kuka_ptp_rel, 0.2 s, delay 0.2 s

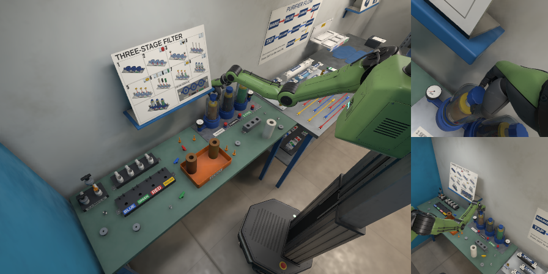R joints 40 8 56 -60 10, 698 -247 221, 0 0 -100, 98 -22 0, 21, tips 15 22 124, 16 72 125, 6 43 70, -10 40 62. Torso joints 936. Base. Camera 323 649 1010, 27 -58 -77, -89 -46 3

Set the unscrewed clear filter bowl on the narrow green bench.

PTP_REL {A1 -0.09, A2 0.03, A3 0.80, A4 -0.69, A5 0.01}
GRIP(6.5)
SET_middle({middle_x 0.0, middle_y 0.1, middle_z -2.9})
SET_ring({ring_x 0.0, ring_y 0.5, ring_z -1.6})
